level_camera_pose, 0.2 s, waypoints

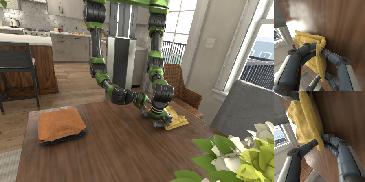R 138 436 719, 65 73 20, -70 68 -22, 3, tips 0 -9 142, 12 11 145, -12 11 145. L 203 437 619, 52 74 43, -72 65 -24, 3, tips 0 9 142, 12 -11 145, -12 -10 144. Base. Camera 465, 5 39 92, 99 -12 0
R535609430565573520430568478003t500500500i500500500m500500500 L551609405552574543428565476003t500500500i500500500m500500500 B500500500

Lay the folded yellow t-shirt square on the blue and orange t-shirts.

R535609430565573520430568478000t500524486i500481491m500479490 L551609405552574543428565476000t500476485i500520490m500520490
